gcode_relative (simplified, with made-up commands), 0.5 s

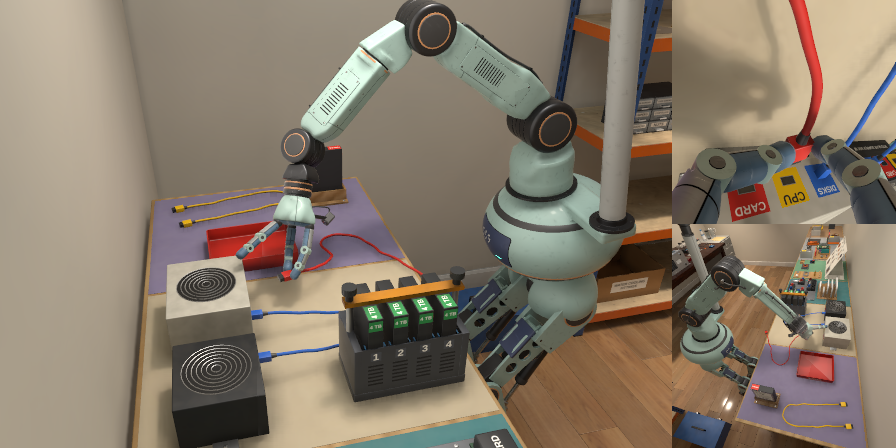R 586 147 71, 25 49 -84, 4 86 51, 78, tips 0 0 143, 13 25 154, -98 56 127. Base. Camera 693 1175 757, -17 -85 -49, -98 21 -2

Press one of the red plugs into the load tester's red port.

G91 G1 X42.5 Y-7.5 Z-11.2 A4.7 B1.2 C-10.1 S63.3
